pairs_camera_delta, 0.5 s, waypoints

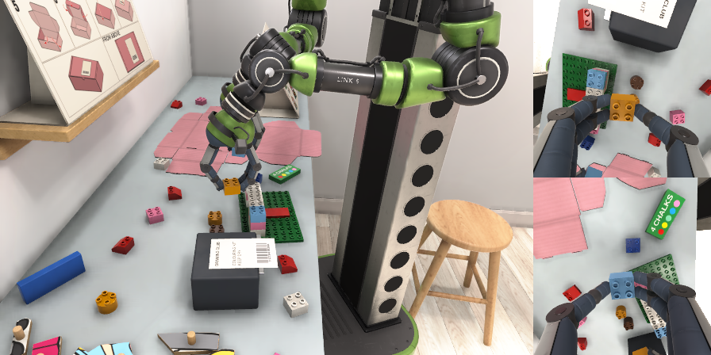R -64 -76 937, -3 86 50, 98 13 -16, 28, tips 0 -22 145, 12 22 146, -12 22 147. L -71 10 789, -3 86 50, -97 9 -21, 28, tips 0 23 145, 12 -22 146, -12 -22 146. Base. Camera 1281, 3 -86 -50

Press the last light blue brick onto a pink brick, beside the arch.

R: position x=+0 y=+1 z=-2 rotation rx=+0.2 ry=+0.0 rz=+0.0 grip=-15 thumb thumb_x=+0 thumb_y=+4 thumb_z=-1 index index_x=+0 index_y=-3 index_z=-1 middle middle_x=+0 middle_y=-3 middle_z=-1 | L: position x=+0 y=+2 z=-2 rotation rx=+0.2 ry=+0.0 rz=+0.0 grip=-15 thumb thumb_x=+0 thumb_y=-7 thumb_z=-2 index index_x=+0 index_y=+5 index_z=-1 middle middle_x=+0 middle_y=+5 middle_z=-1 | base forward=+0 left=+1 turn_left=-0.1
